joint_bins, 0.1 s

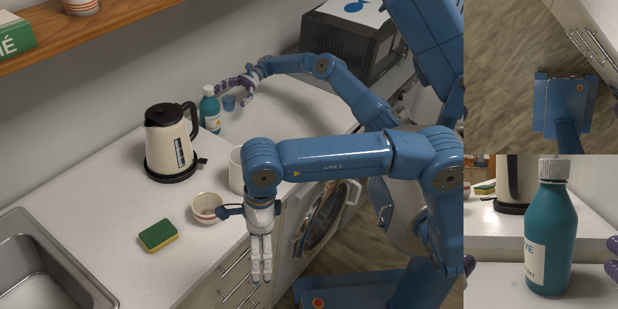R joints 127 70 44 44 -89 -30, 547 -604 120, 71 69 -14, 70 -71 8, 116, tips 0 -67 145, 12 66 146, -12 66 146. L joints 161 0 72 0 -88 90, 548 225 299, 0 0 -100, 0 -100 0, 126, tips 0 75 145, 12 -74 147, -12 -74 147. Torso joints 614. Camera 633 733 1015, -5 -74 -67, -100 7 -1

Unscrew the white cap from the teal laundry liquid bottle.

123 127 128 135 129 129 234 128 128 128 128 128 128 128 128 128 128 128 128 128 128 128 255 128 128 128 128 128 128 128 128 128 128
